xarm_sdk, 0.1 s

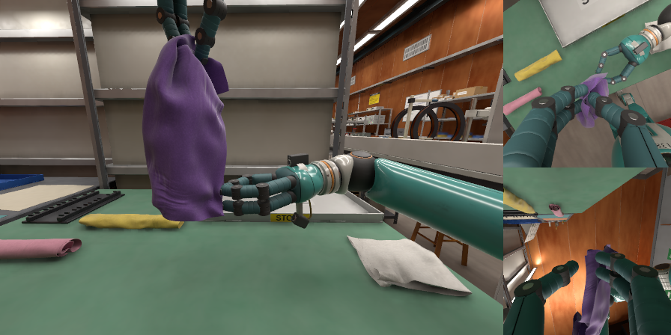R 464 34 140, -24 97 -9, -97 -25 0, 22, tips 0 -20 146, 12 19 147, -12 19 147. L 473 76 342, 16 0 -99, -49 -87 -8, 0, tips 0 9 148, 12 -7 148, -12 -7 149. Base. Head 0 12. Camera 201 0 234, 98 0 -20, 0 -100 0
right.set_servo_cartesian([464.0, 33.8, 140.4, -178.7, 85.1, -74.5])
right.set_gripper_position(147)
right.move_thumb(0.0, -20.0, 145.7)
right.move_index(11.5, 18.9, 146.8)
right.move_middle(-11.5, 18.8, 146.8)
left.set_servo_cartesian([472.5, 75.7, 342.0, -175.5, -8.0, -30.3])
left.set_gripper_position(0)
left.move_thumb(0.0, 9.3, 147.5)
left.move_index(11.5, -6.9, 148.4)
left.move_middle(-11.5, -7.2, 148.6)
base.move(0.0, 0.0, 0.0)
head.move(-0.1, 11.6)

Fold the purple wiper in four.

right.set_servo_cartesian([464.0, 31.8, 140.4, -178.8, 85.1, -74.6])
right.move_thumb(0.0, -20.0, 146.0)
right.move_index(11.5, 18.7, 147.0)
right.move_middle(-11.5, 18.6, 147.0)
left.set_servo_cartesian([473.5, 75.7, 342.0, -175.5, -8.0, -31.8])
left.move_thumb(0.0, -4.7, 141.4)
left.move_index(11.5, 4.3, 143.4)
left.move_middle(-11.5, 4.1, 143.6)
base.move(0.2, -0.1, 0.0)
